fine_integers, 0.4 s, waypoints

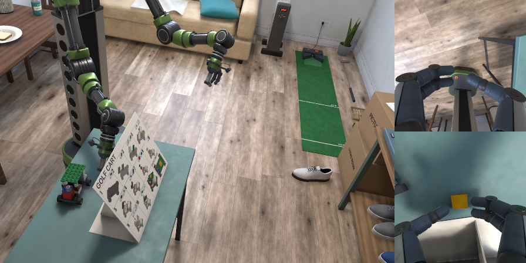R 543 -460 21, 0 0 -100, -33 95 0, 35, tips 0 -27 129, 12 25 130, -12 25 130. L 658 151 206, 0 0 -100, 5 -100 0, 20, tips 0 19 129, 12 -18 131, -12 -18 131. Base. Camera 1363 -1161 1142, -38 66 -64, 82 57 10
54267,-45952,2127,-5175,30968,32,3461,0,-2657,12907,1152,2493,13032,-1152,2534,13049,65756,15089,20599,31399,836,14,2018,0,1914,12924,1152,-1814,13085,-1151,-1814,13085,0,0,0

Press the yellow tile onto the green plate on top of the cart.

54321,-45900,471,-5229,30947,59,3501,0,-2676,12900,1151,2523,13023,-1152,2564,13040,65771,15084,20584,31394,835,2,2055,0,1933,12934,1151,-1839,13098,-1152,-1839,13098,4,4,1
